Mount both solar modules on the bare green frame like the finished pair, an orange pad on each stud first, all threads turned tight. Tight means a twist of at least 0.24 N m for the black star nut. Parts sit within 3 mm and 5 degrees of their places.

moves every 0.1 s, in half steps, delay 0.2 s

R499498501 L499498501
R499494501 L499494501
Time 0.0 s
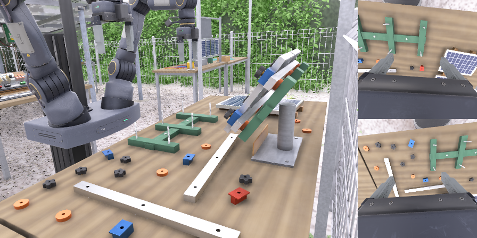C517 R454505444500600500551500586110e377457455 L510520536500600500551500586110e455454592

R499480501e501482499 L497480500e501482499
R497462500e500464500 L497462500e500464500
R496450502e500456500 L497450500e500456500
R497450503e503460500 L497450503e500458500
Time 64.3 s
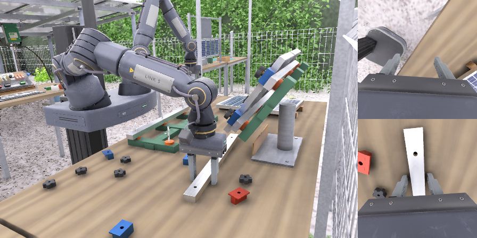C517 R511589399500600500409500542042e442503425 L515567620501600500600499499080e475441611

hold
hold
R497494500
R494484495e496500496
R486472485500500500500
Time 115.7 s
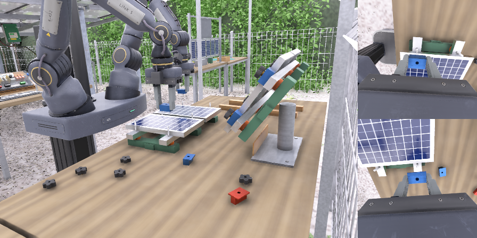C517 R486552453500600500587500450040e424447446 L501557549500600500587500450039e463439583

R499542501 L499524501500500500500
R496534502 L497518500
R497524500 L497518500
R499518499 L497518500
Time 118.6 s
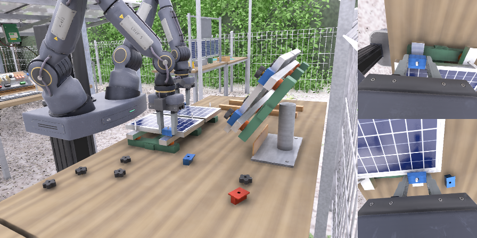C517 R487574453500600500586500450040e437455446 L501574550500600500587500450039e479444575

hold
R497496500500498497500 L497496500500500500506
R495484493501494499500 L498480496500498500500
R491472481500488500500 L496460486500494500500
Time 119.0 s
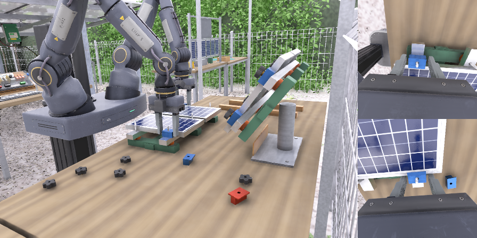C517 R487575453499600500586501450051e437456446 L501575550500600500587500450050e480444574

R477480447500470500500 L492452452500482500500
R463496416500450500500e457506437 L490458418500470500500
R458504397500440500500e451512429 L489476393500460500500
R456506393500436500500e450516433 L487492380500456500500
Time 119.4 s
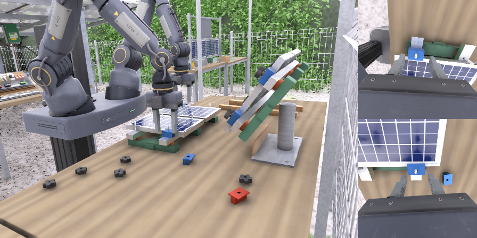C517 R485571448500600500592500461051e432454442 L501568545500600500590500457056e474442576

R456506390500434500500 L485498376500454500500
R459506390500434500500 L485500379500452500500
R464506387500434500500 L485500376499450499500
R472506388500434500500 L487500377499452499500
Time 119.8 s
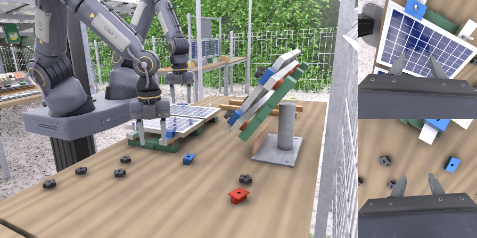C517 R476572425500600500600500507051e421457427 L499565520500600501599500487056e478443561

R477508388500436500500 L487500380499452501500e489520404
R483506388499438499500 L487500380499452501500e485524406
R487506386499438499500 L487498377499452499500
R491506384500438500500 L487498377499452499500
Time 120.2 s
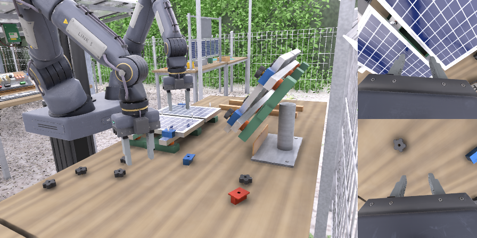C517 R470574399500600501585500553051e413464416 L496565493500600501597500524056e478446540

R496506388500442500500 L488500382499454499500
R497504387497442500500 L490500380497454500500
R498504398497446500500 L489498393499458501500
R498502409499452499500 L489498404500460500500
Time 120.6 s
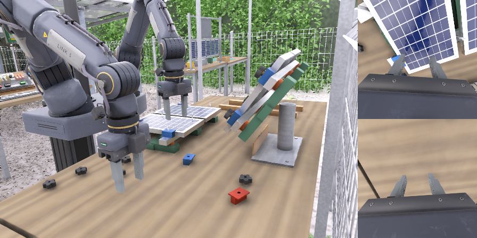C517 R468576373500600501552499585051e410476406 L494565465500600501582499557056e473454519

R498502431499464499500 L492506428499470499500
R498500455499476501493 L496514456497482500500
R499498477499486501500 L499510480
R501498493499494499500 L500504497
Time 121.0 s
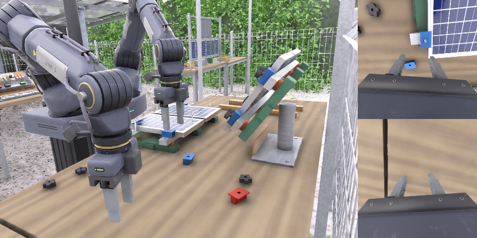C517 R468577353500600501520499598051e412489400 L492566444500600501563499578056e469464505

R501496499 L499500501499500499500
hold
hold
hold
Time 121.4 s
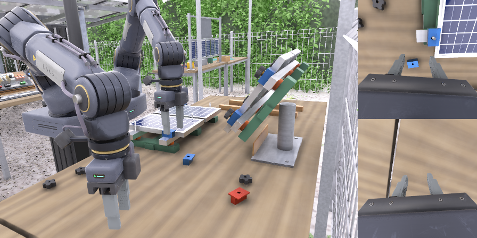C517 R468577349500600500513500599044e413491400 L492567441500600500560500580056e469466503

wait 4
R500496506 L500498506
hold
hold
L500498503
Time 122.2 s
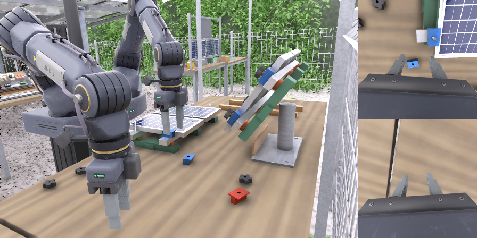C517 R468577350500600500513500599044e413491400 L492568441500600500560500580056e468466503

hold
B500499501
B501492508
B504478521
B507463535
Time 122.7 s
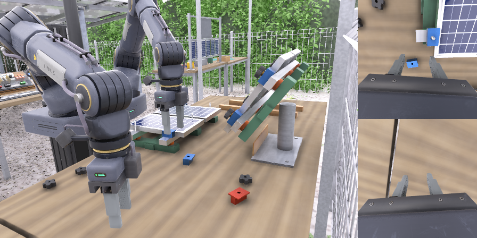C517 R469577350500600500513500599044e413491400 L492567441500600500559500580056e469466503

B508453545
B510447552
B510447552
B509451548
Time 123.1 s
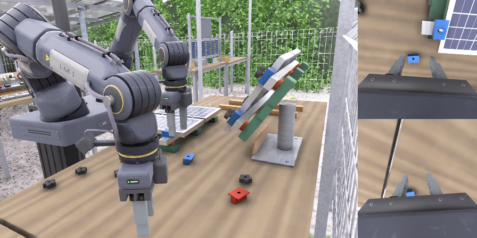C517 R483577342500600500502500600044e421492388 L496568436500600500550500587056e466466496

B507461538
B505473527
B502488512
hold
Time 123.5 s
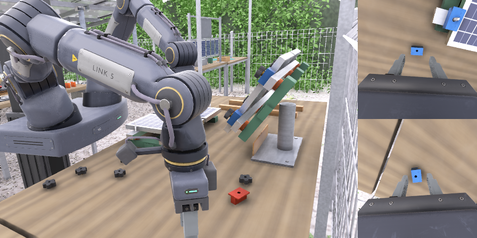C517 R501577336500600500488500599044e434491372 L501568430500600500538500593056e463466485

hold
hold
hold
hold
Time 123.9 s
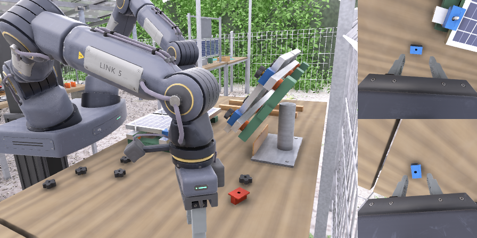C517 R502576336500600500487500599044e436491370 L502567431500600500537500593056e463466484

hold
hold
L497514503
R499500501 L497532503
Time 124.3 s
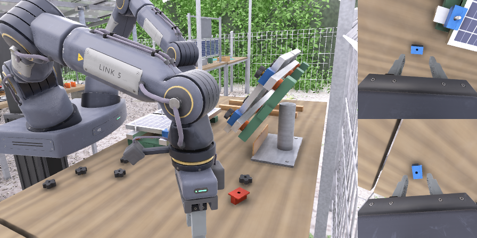C517 R502577336500600500487500599044e436491369 L502567430500600500537500593056e463466484

R499510501 L499552501
R497520503 L497564503
R497528503 L497560503
R497530503 L497548503
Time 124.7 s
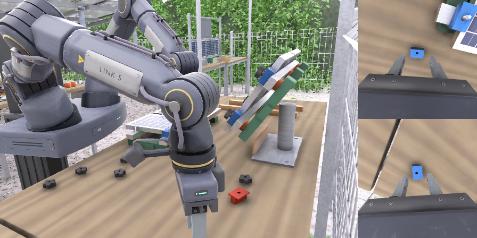C517 R502578336500600500487500599044e436492369 L501574430500600500537500593056e464469482

R499524501 L499534501
R497516503500500500460 L497526503500500500460
R497508503500500500460 L499512501499500499460
R497500503500500500460 L499502501499500499460
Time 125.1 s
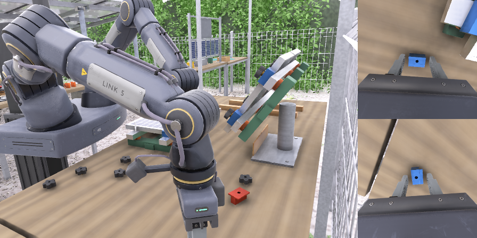C517 R502584336500600500487500599044e437495369 L501586430500600500537500593056e466476479

L499498501500500500500
R499496501499500499462 L497498503500500500460
L497498503500500500460
R497496503500500500500 L500496503
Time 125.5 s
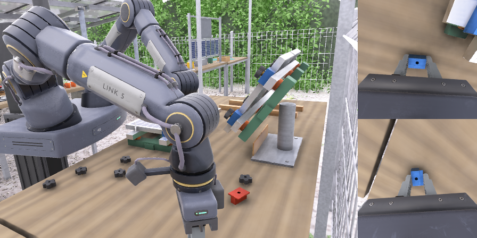C517 R502585336500600500487500599026e437496369 L501587430500600500537500593039e467477478

R496482510 L500480503
R493466523500502500500 L500460508500502500500
R483460558500508500500 L504432522500510500500
R471466589500512500500 L511416542500520500500
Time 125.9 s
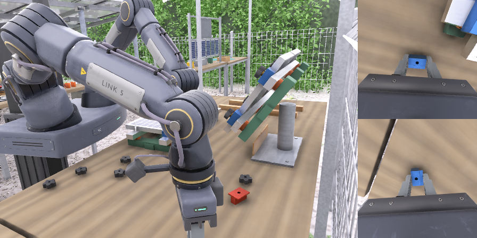C517 R502583337500600500487500599026e437495369 L501585430500600500537500593039e466476479

R466466609500514500500 L521422570500532500500
R463466615500516500500 L526444594500542500500
R463468615501516501500e475434531 L532464607500550500500
R463468612501514501500e478444531 L533478610500552500500
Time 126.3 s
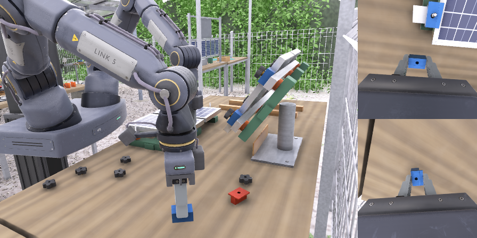C517 R495576356500600500497500600026e431478373 L505569442500600500554500584039e466464489

R463468612501514501500 L533482610500554500500
R462468614500514500500 L534482612501554499500
R465468614500514500500 L533482610503554500500
R463468612501516501500 L533482610501552501500
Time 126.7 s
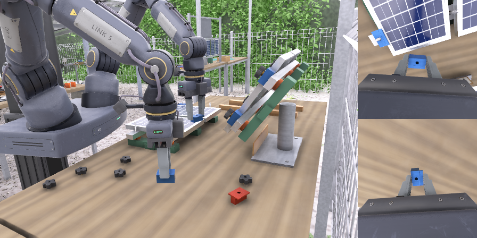C517 R487569381500600500508500600026e426464381 L512564466500600499583500556039e471456509

R463468612501516501500 L533482613500554500500
R463468612500514500500 L533484613500554500500
R465468614500514500500 L534482612500554500500
R463468615501516501500 L534482612500554500500
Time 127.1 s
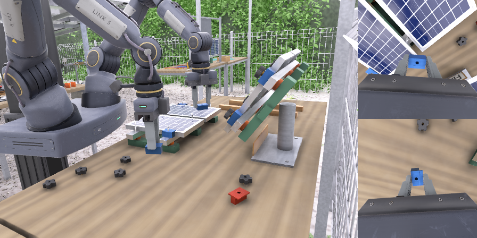C517 R479563405500600499520501598026e422453391 L519560490500600500598500519039e472453528

R462468614501516501500 L533482613501554499500
R462468614501516501500e496482531 L533482610501554499500
R465470611503516500500e503486530 L528484598500548500500
R465470611501514499500e506486535 L526488585500542500500
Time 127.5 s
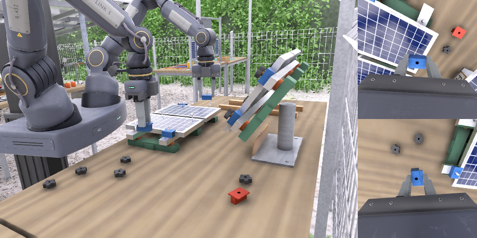C517 R472557427500600499530501595026e419446400 L526557512500600500599500483039e471453545

R465468608500514500500 L516500560501530499500
R465470608501516501500 L510510536501520499500
R467472599501514501500 L504510517
R471476589500512500500
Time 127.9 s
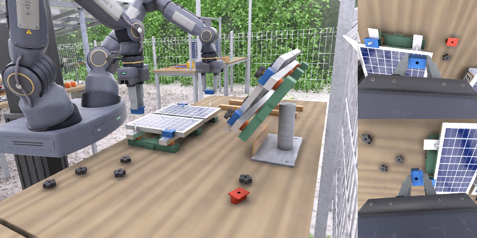C517 R464550451500600499540500591026e420443408 L531556530500600500589500454039e470454555

R478492563500508500500 L499500499
R484506542503506500500
R494508519
R496504504
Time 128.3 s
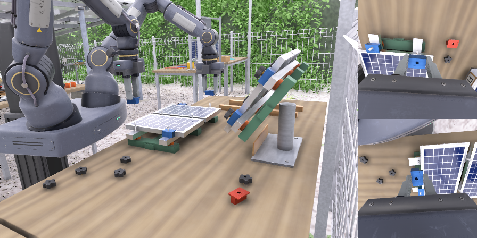C517 R458546470500600499548501588026e423441417 L532557533500600500587500450039e471455556

hold
hold
hold
hold
hold
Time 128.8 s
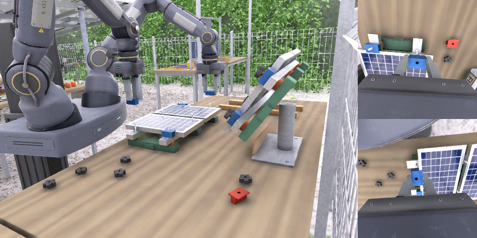C517 R457547473500600500550500587026e425442418 L532557533500600500587500450039e471455556

hold
hold
R499500499
hold
R498500496 L497498497
R497500494 L496498496
R497500497
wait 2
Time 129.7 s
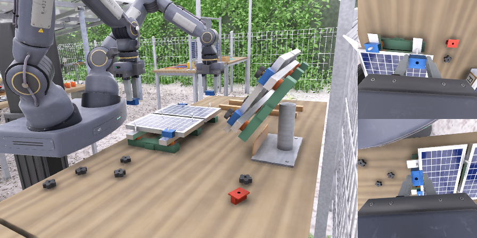C517 R457547472500600500550500587026e425442418 L532557532500600500587500450039e471455555

R499524499 L499520499
R499550499499500499500 L499538499
R497560500 L497536500
R497556500 L497524500
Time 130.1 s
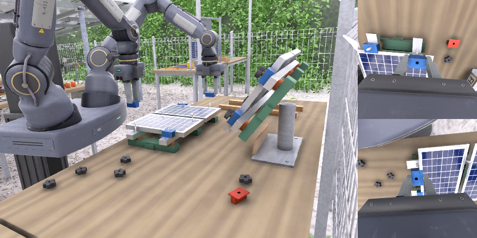C517 R457549472500600500550500587026e426442419 L532559532500600500587500450039e471455555

R496542499 L496518499
R496526499 L496518499
R497518500 L499518499
R499518499 L499518499
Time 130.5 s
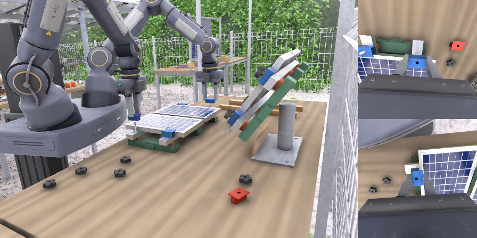C517 R457562472500600500550500587026e434445424 L532566532500600500587500450039e474458555

R499520499 L499518499
R499520499e520512505 L497514500
R499518499 L497508500
R499514499
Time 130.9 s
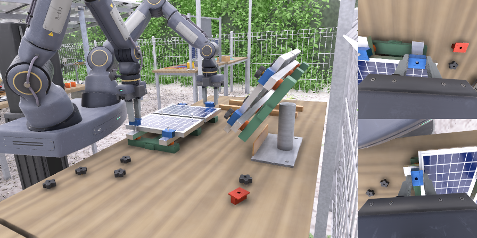C517 R457567472500600500549500587026e437447426 L532571532500600500587500450039e477460555

R497508500
hold
hold
hold
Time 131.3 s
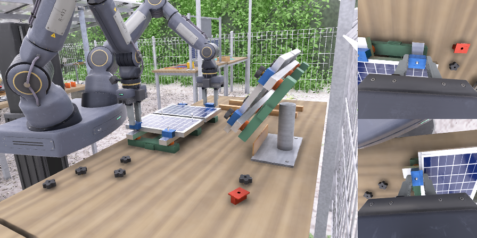C517 R457569472500600500550500587026e440449428 L532572532500600500587500450039e477461555

hold
R497506497 L499504499
R497512497 L499512499
R499512499 L499514499
R497510500500502500511 L499510499500500500511
R497506500 L497506500
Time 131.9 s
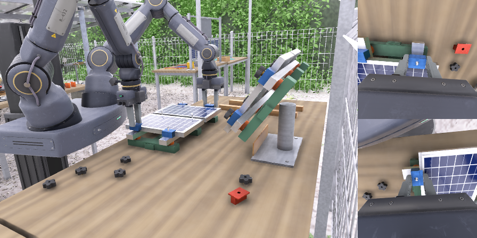C517 R457571472500600500549500587026e441449428 L532573532500600500587500450039e478461554

R497502497500500500500
hold
R499498499
hold
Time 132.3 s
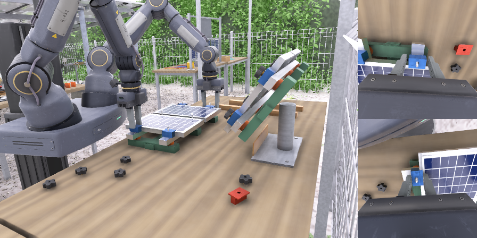C517 R457572472500600500550500587026e442450429 L532575532500600500587500450049e479462554

R499496499 L499494499499500499506
R502484491500498500500 L500480497
R512472481500494500500 L504462496500500500500
R532480453500484500500 L521442489
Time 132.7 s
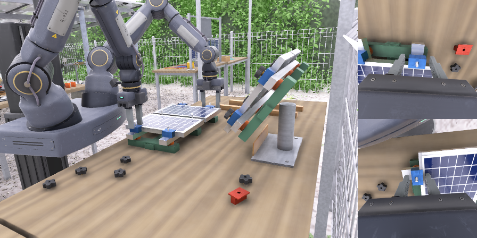C517 R457572472500600500550500587037e442450429 L532574532500600500587500450056e478462555

R551494425500474500500 L541432481
R565502410500468500500 L569448468500498500500
R569504406500466500500 L589474461500496500500
R567506404500466500500 L593504460500496500500
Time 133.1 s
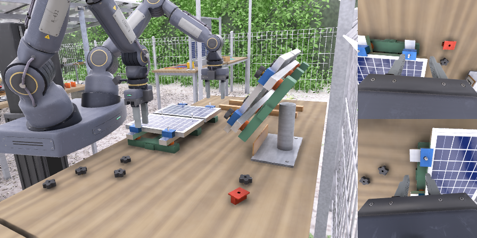C517 R466568460500600500537500593037e440450418 L539562529500600500587500451056e477460554

R569506403499466499500e501532433 L589530461500496500500
R569504403499466499500 L566554471
R567504404500466500500 L540564482
R567504404500466500500 L519558493
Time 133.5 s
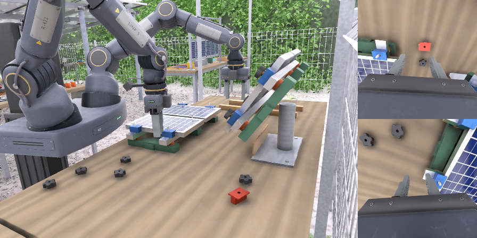C517 R482570439500600500512500599037e440456403 L559565521499600500588501453056e489473545

R567504407499466499500 L506542500
R569504403499466499500 L499524501
R570506402499466499500 L497508500
R570506404499466499500
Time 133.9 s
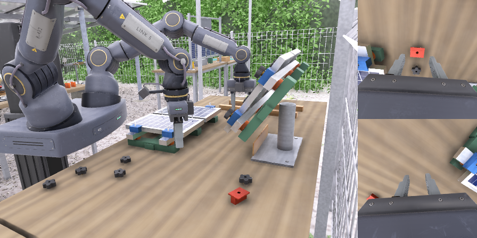C517 R498571418500600500486500599037e441464393 L563576520500600500588500453056e495484542

R567504407499466499500e522562469
R567504407500466500500
R567504407500466500500
R564504417500470497500
